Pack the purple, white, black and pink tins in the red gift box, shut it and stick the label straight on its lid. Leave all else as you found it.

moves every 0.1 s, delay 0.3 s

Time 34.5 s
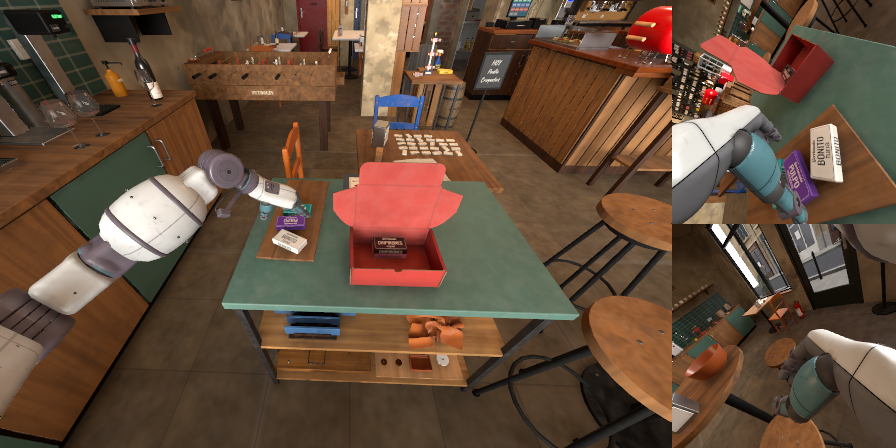C543 R662555267576550542539517409030t521533653i530583655m506583654e645474180 L459629399497591541400500492079t522510653i522376655m509446593e367603291 E515542

hold
hold
L500511504501501500500
L500521508500502500500
L499527510
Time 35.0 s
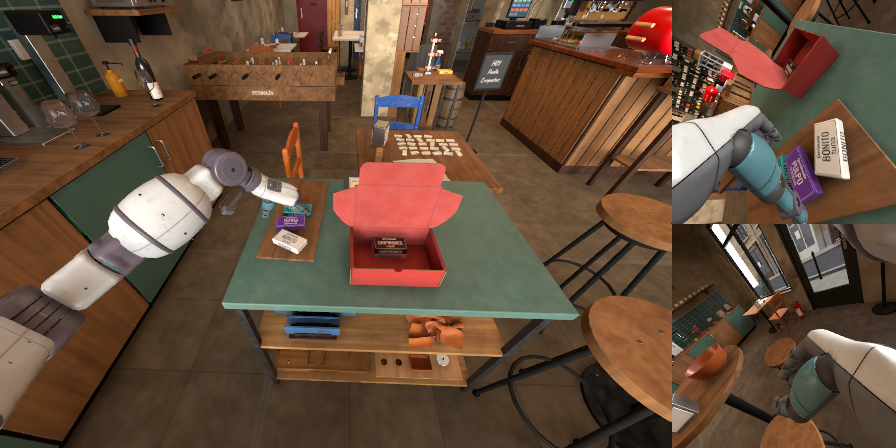C543 R662555267576550542539517409030t521533653i530583655m506583654e645474180 L460630402496591541400500490079t522510653i522376655m509446593e370603294 E515542

L499525512t500498500i500501500
L500522510t500494500i500505500
L500516507t499491500i499507499
L499509504t499490500i499500499
Li500493498
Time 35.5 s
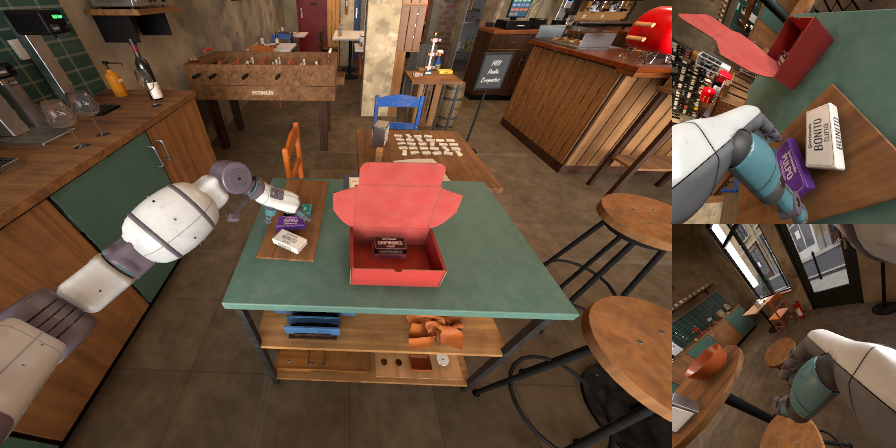C543 R662555267576550542539517409030t521533653i530583655m506583654e645474180 L459641406497591541400500492075t522508653i522379656m509446593e373607294 E515542

Lt501497501i501500501m500500499
Lt501492501i501508502m500500496
L500498499t501488502i501514503
L500489498i500511502m500500496
L500476497t500486500i500512501m500500496
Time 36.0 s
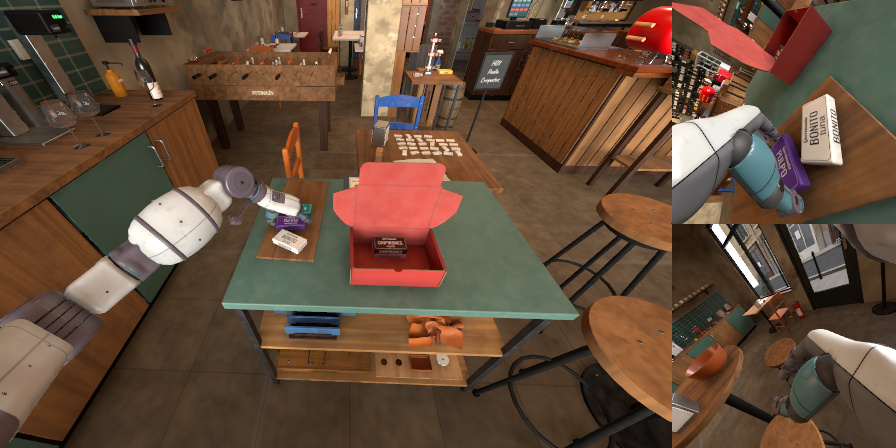C543 R662555267576550542539517409030t521533653i530583655m506583654e645474180 L459644408497591541400500492066t521499654i522380655m509446592e375608294 E515542

L500462494t500486500m500500496
L500455487500501500500m500500496
L500461473500502500500m500500496
L499474459500503500500
L500485450500504500500m500500496
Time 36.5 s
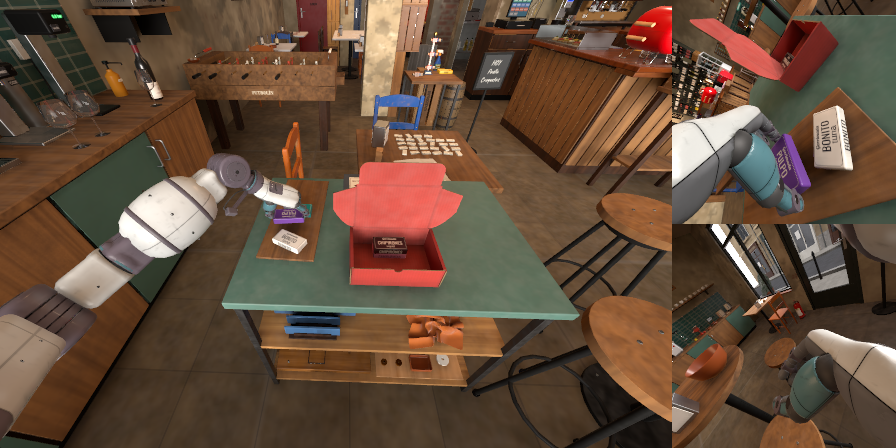C543 R662555267576550542539517409030t521533653i530583655m506583654e645474180 L459632406497591541400500492063t522498654i522382655m509446585e373605295 E515542

L504491448499504500500
L517495453499504500500
L532497461m500499499
L544499473499502500500
L551500483
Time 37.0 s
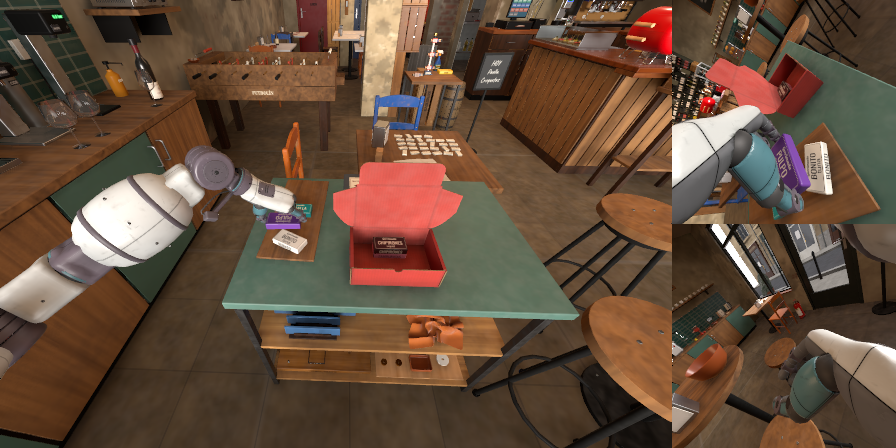C543 R663555267576550542539517409030t521533653i530583655m506583654e646474180 L461621383498591542400499498063t521497654i522382655m509446580e361599287 E515542

L554501489
L554501491500501499500
L553500491500502499500
L553500490
L554499491
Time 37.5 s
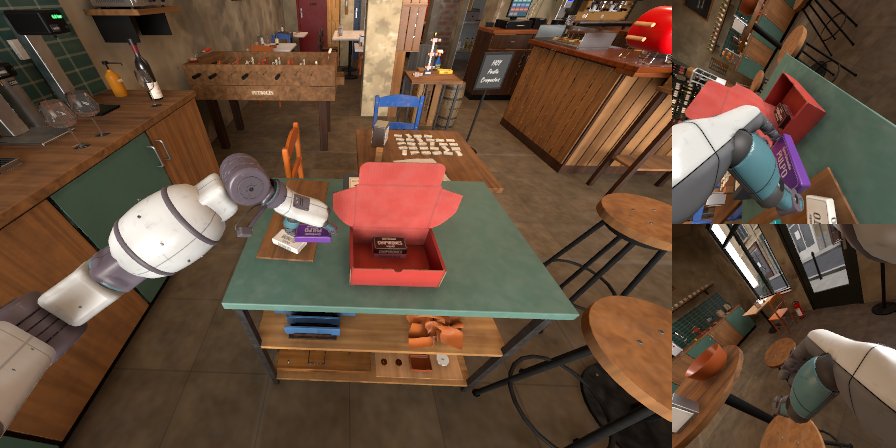C543 R662555267576550542539517409030t521533653i530583655m506583654e645474180 L486621371499591541400499500063t521497654i522382655m509445579e370606292 E515542

L554500491
L554500491500501500500
L553500491
L551500491
L547501492
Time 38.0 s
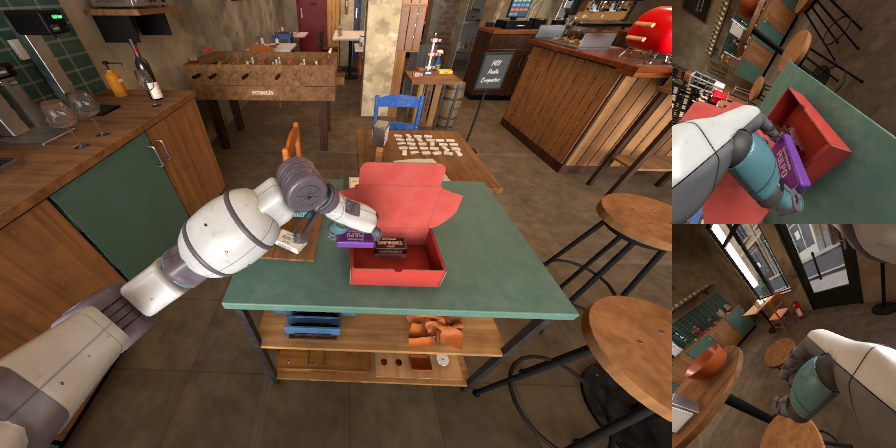C543 R662555267576550542539517409030t521533653i530583655m506583654e645474180 L514621367500591541400500502063t522497654i522382655m509445579e393614303 E515542

L536500494501501499500
L524499496
L511499498
L503499499
hold
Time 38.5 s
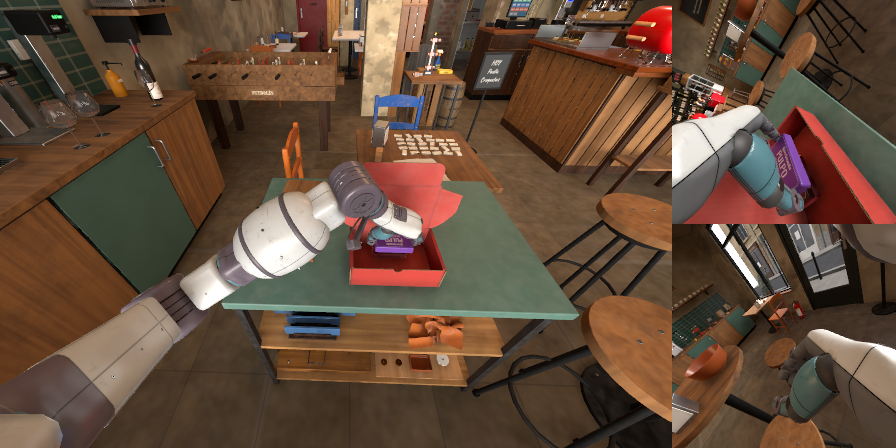C543 R662555267576550542539517409030t521533653i530583655m506583654e645474180 L538622363501591541400499503063t522497654i522382655m509445579e415618311 E515542

hold
hold
hold
L500509499
L499520498
L499531497
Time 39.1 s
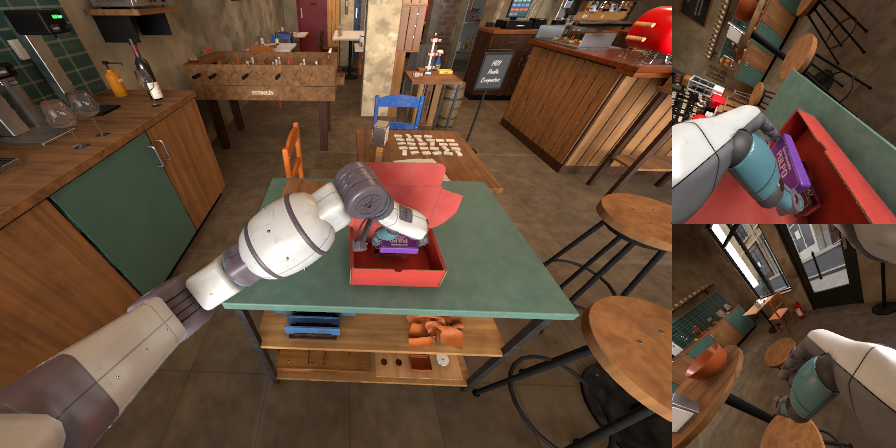C543 R662555267576550542539517409030t521533653i530583655m506583654e645474180 L540622363501591542400500503063t522497654i522382655m509445579e418618311 E515542

L499535497e496515483
L500535499
L500530501
L500524502
L500519502500500500500t499491501i500509502
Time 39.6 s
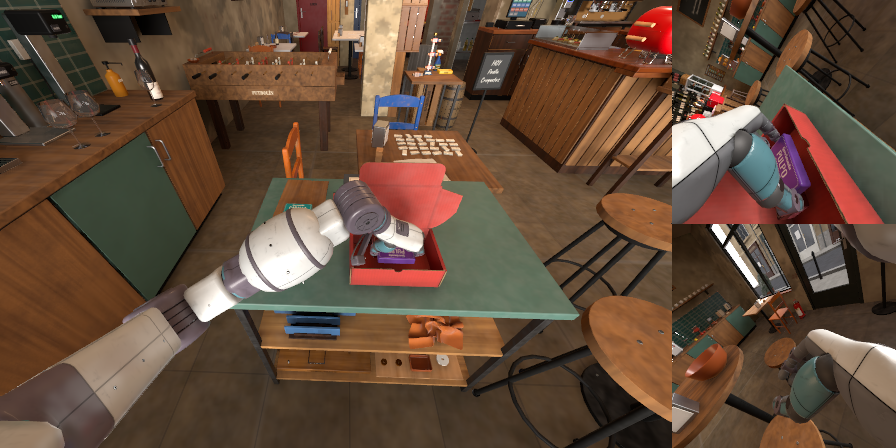C543 R662555267576550542539517409030t521533653i530583655m506583654e645474180 L540633362501591542400500503063t521497654i522382655m509445579e416623306 E515542

L500511501t500497500i500503500
L500505500t500501500i500501500
Li500499500
hold
Lt501500500i500499500
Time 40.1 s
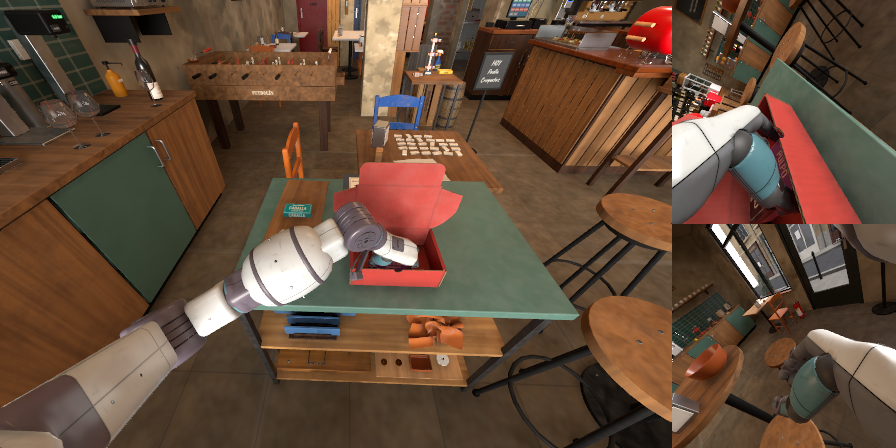C543 R662555267576550542539517409030t521533653i530583655m506583654e645474180 L540646363501591541400500503064t521498654i521382655m509445579e415627301 E515542

Lt500503500i500498500
Lt500510500i500493499m500501504
Li500494498m500501508
L500493497t500506499i500497499m500502509
L500483492m500500508
L500470487m500499506
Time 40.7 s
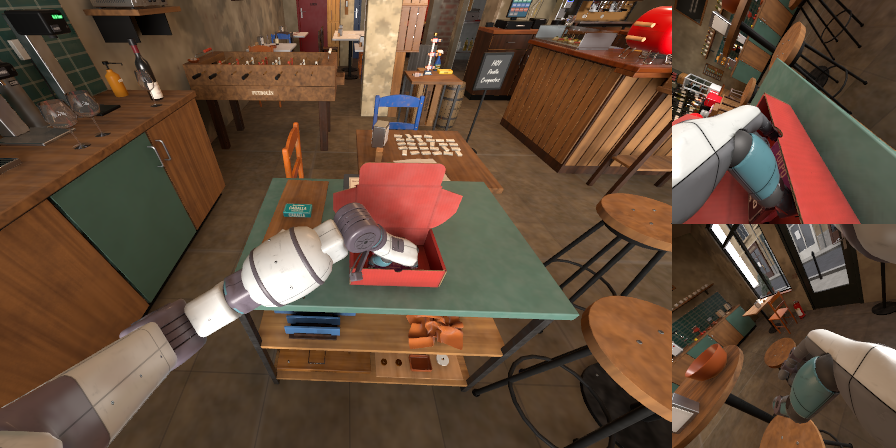C543 R662555267576550542539517409030t521533653i530583655m506583654e645474180 L540646363501591541400500503073t521504654i521376654m509445580e415627301 E515542

L499461482i500498500
L492457483500501500500
L483460487500503500500
L469473498499506501500
L456488509499508501500
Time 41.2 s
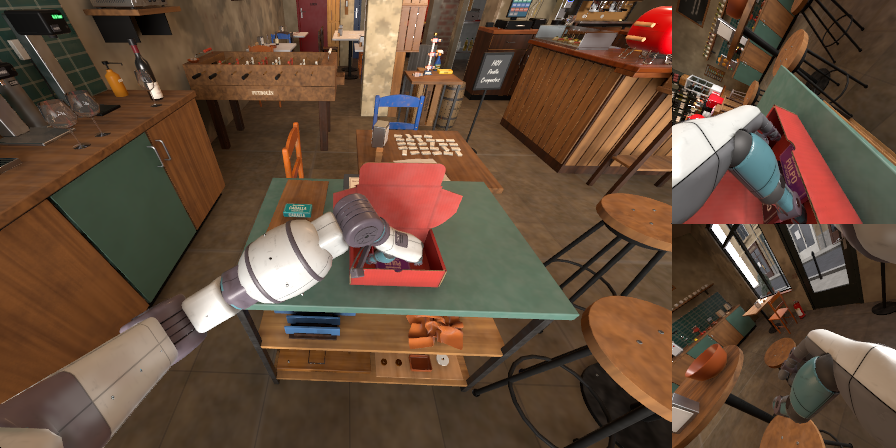C543 R662555267576550542539517409030t521533653i530583655m506583654e645474180 L539634357502591542400500503080t521510653i521375654m509445592e415625304 E515542

L449498515499510500500
L447500516499510500500
L447500516499510500500
L448500516499510500500
L449501517499509500500e464484487
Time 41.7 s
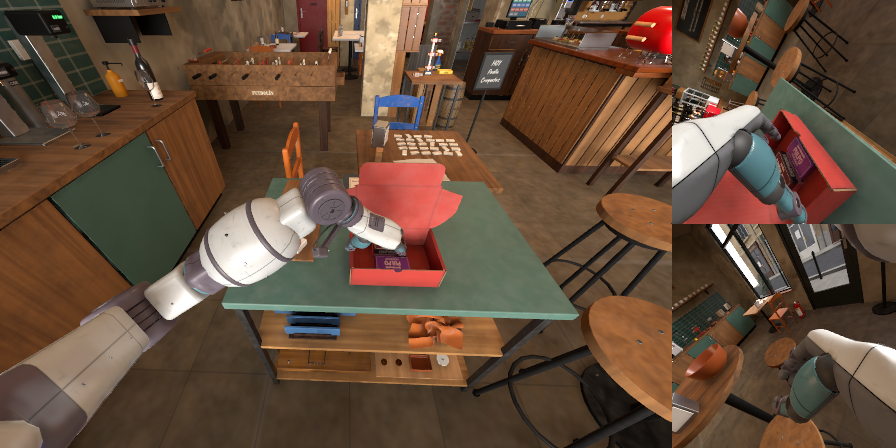C543 R663555267576550542539517409030t521533653i530583655m506583654e645474180 L522623357506591541401500515080t521510653i521374654m509445592e399617305 E515542

L449502518499509501500
L449505518499508501500
L450506519500508501500
L451509520500507501500
L452510521499506501500
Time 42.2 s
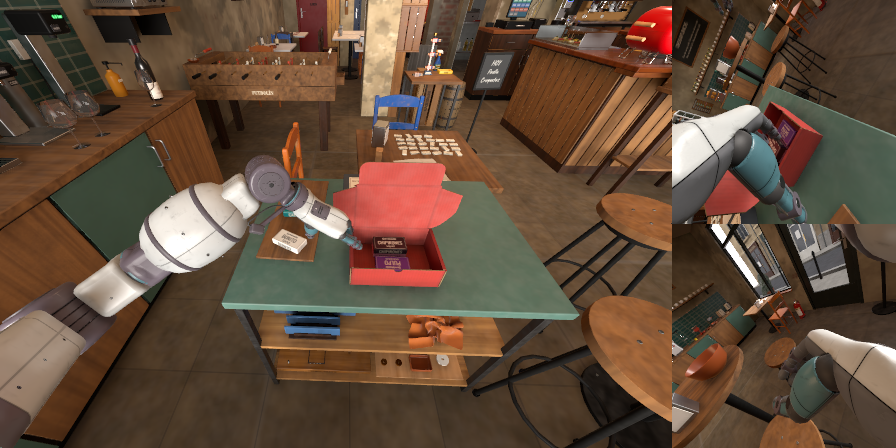C543 R662555267576550542539517410030t521533653i530583655m506583654e645474180 L495622365513591538405500532080t521510653i521374654m509445592e377607298 E515542

L455511520499505500500
L458510519500505500500
L465509516500504501500
L475506511500503501500
L487504506500502501500
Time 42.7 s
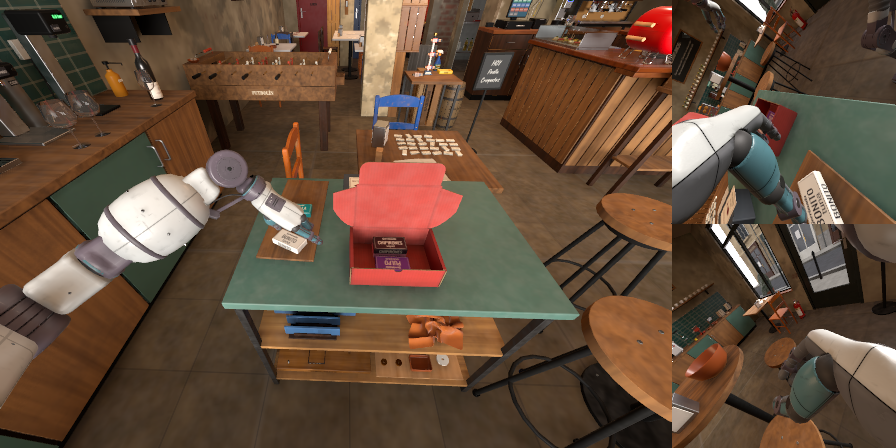C543 R662555267576550542539517409030t521533653i530583655m506583654e645474180 L469627376518592536410501544080t521510653i521374654m509445592e365600291 E515542

hold
hold
hold
L502510504
L505520508
